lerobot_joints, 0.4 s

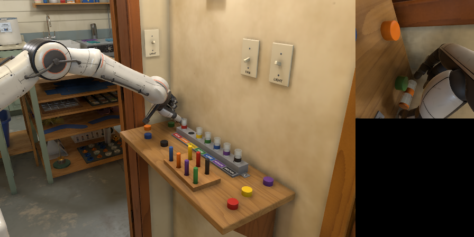R joints -7 57 62 64 32 -157, 935 202 28, 71 -9 -69, 12 99 -1, 52, tips 21 16 177, 21 117 178, 9 62 106, -14 57 94, -31 55 84. Torso joints 483. Camera 161 -786 528, 58 73 -37, 78 -62 -1
{"j1.pos": -7.4, "j2.pos": 56.8, "j3.pos": 62.3, "j4.pos": 63.7, "j5.pos": 32.0, "j6.pos": -157.4, "grip.pos": 38, "thumb_x.pos": 21.3, "thumb_y.pos": 15.7, "thumb_z.pos": 176.7, "index_x.pos": 21.4, "index_y.pos": 117.2, "index_z.pos": 178.0, "middle_x.pos": 8.8, "middle_y.pos": 61.6, "middle_z.pos": 105.8, "ring_x.pos": -14.3, "ring_y.pos": 57.0, "ring_z.pos": 94.0, "little_x.pos": -30.7, "little_y.pos": 54.9, "little_z.pos": 84.4, "t1.pos": 483.0}

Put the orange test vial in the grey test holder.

{"j1.pos": -7.3, "j2.pos": 58.9, "j3.pos": 59.6, "j4.pos": 62.8, "j5.pos": 32.3, "j6.pos": -156.6, "grip.pos": 38, "thumb_x.pos": 21.3, "thumb_y.pos": 15.6, "thumb_z.pos": 176.7, "index_x.pos": 20.7, "index_y.pos": 117.8, "index_z.pos": 178.0, "middle_x.pos": 8.8, "middle_y.pos": 61.5, "middle_z.pos": 105.8, "ring_x.pos": -14.5, "ring_y.pos": 57.1, "ring_z.pos": 94.2, "little_x.pos": -30.3, "little_y.pos": 54.9, "little_z.pos": 84.4, "t1.pos": 482.9}
